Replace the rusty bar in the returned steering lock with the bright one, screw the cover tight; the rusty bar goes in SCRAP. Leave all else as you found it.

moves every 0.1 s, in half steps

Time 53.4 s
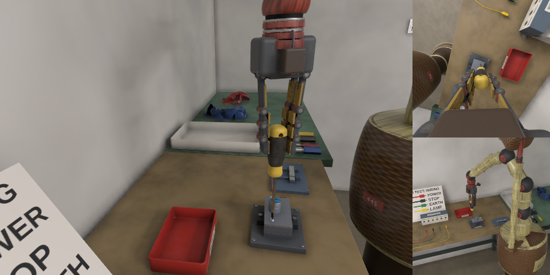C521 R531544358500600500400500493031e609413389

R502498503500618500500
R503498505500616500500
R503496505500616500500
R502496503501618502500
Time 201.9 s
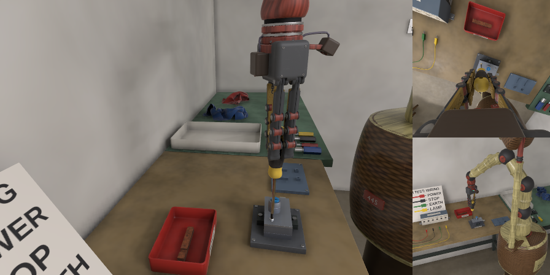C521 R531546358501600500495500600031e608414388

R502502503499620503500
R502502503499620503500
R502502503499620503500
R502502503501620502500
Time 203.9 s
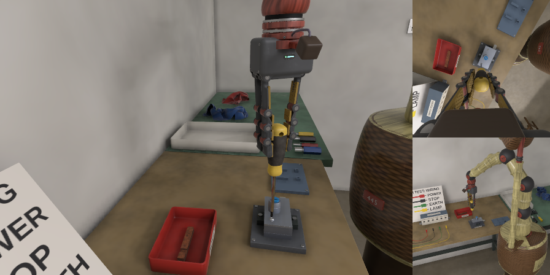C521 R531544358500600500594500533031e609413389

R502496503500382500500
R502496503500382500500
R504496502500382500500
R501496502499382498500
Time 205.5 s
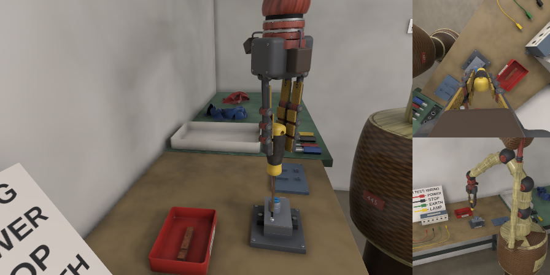C521 R531545358500600500417500444031e609413389

R501512502
R501508502498496501500
hold
hold
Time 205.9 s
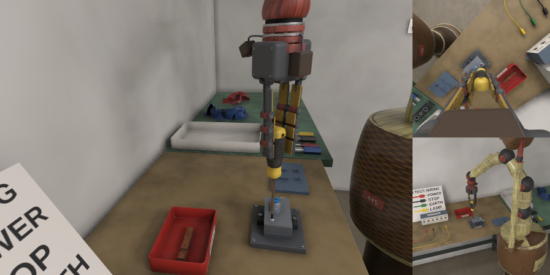C521 R531546358500600500420500440031e608413388

hold
R501502502500548500500
R503502501498596501500
R504502502499618503500
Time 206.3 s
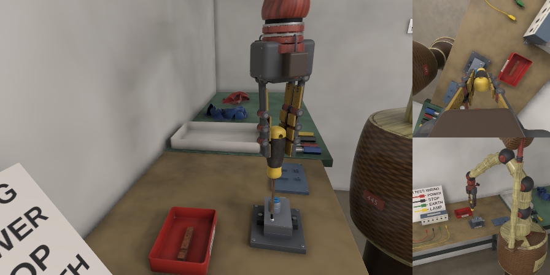C521 R531546358500600501402500479031e608413388

R502502503499620503500
R501502502498620501500
R499502503498620501500
R501502502498620501500
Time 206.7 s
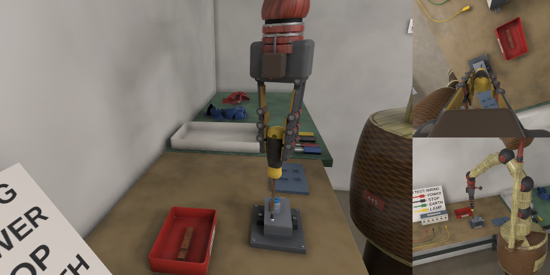C521 R531546358501600501421500561031e608413388

R501502502499620503500
R501502502499620503500
R500502504499620503500
R500502504498620501500
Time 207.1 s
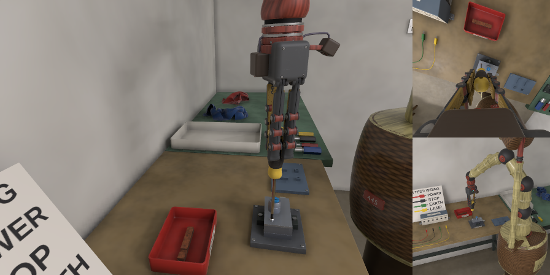C521 R531546358501600501495499600031e608414388

R500502504499620503500
R502502503499620503500
R502502503499620503500
R502502503499620503500
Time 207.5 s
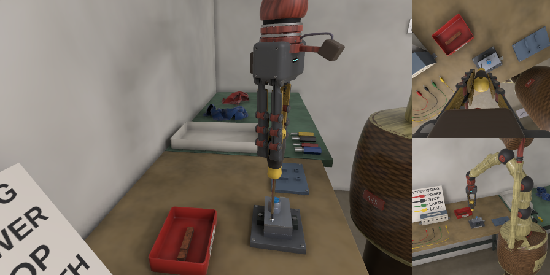C521 R530546358501600501573499569031e608414388

R502502503499620503500
R503502505499620503500
R503502505499620503500
R502502503499620503500
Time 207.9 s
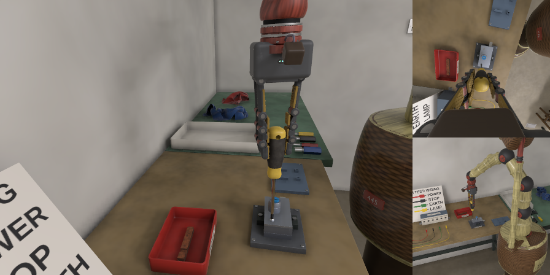C521 R531546358501600500600499500031e608413388

R504502502499620503500
R504502502501620502500
R504502502501612502500
R502494503501572502500
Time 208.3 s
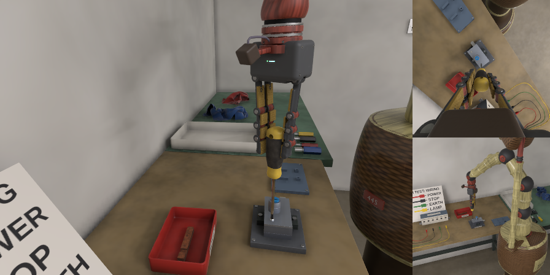C521 R531546358501600500561500421031e608413388

R502488503501522502500
R501486502501458502500
R501490502501410502500
R502494503500388500500
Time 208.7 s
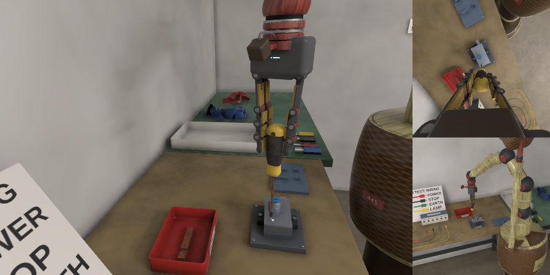C521 R531545358500600501587501450031e609413389

R500496504499382498500
R499496503499382498500
R501496502499382498500
R501496502500382500500
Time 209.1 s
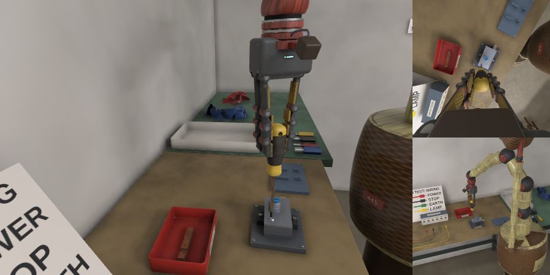C521 R531544358500600500594500534031e609413389

R501498502500384500500
R503498501500384500500
R503496501499382498500
R501496502499382498500
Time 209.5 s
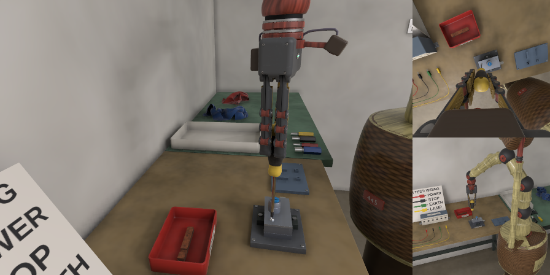C521 R531544358500600500536500593031e609413389

R501496502500382500500
R501498502500382500500
R504496502500382500500
R504496502500382500500
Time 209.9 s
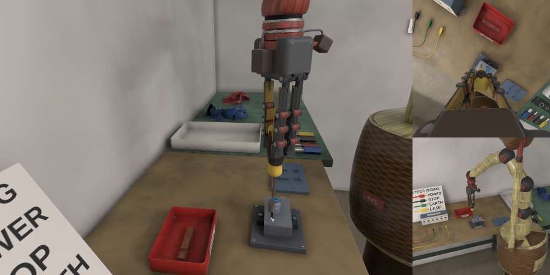C521 R531545358500600500452500588031e609413389

R504496502500382500500
R504496502500382500500
R502498503500382500500
R502498503500382500500
